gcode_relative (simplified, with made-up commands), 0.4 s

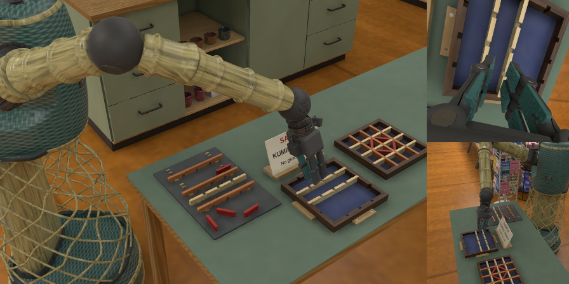R 928 -316 81, 31 -4 -95, 58 -78 22, 21. Base. Camera 746 -1398 982, -7 80 -59, 100 7 -3

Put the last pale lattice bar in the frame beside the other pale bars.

G91 G1 X-90.2 Y-0.4 Z9.4 A-0.8 B-6.5 C0.0 S23.5
